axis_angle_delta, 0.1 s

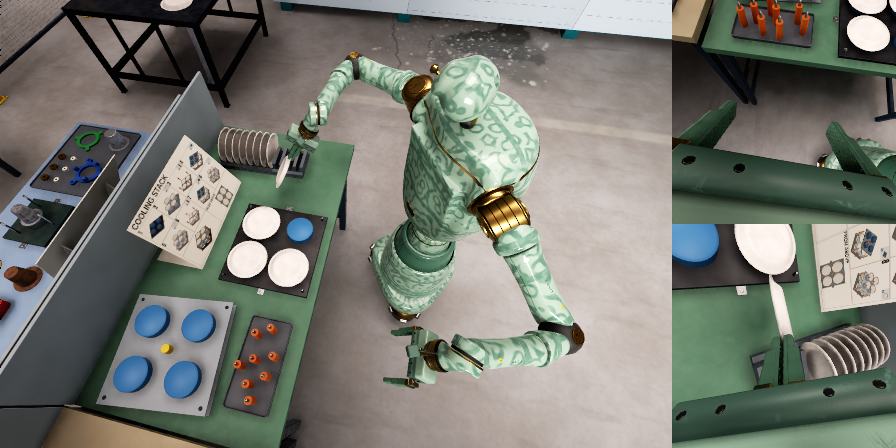R 506 -326 205, 55 -2 -83, 77 -38 52, 2. L 420 446 240, 58 -27 -76, -53 -84 -11, 110. Base. Camera 574 502 1127, -13 -47 -87, -95 30 -2

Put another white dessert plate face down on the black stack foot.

right position: -0.7 5.0 -1.2; rotation: -0.46 -0.88 0.05 9.5; gripper: 0.0
left position: 0.0 0.0 0.0
base: 0.0 0.0 0.0
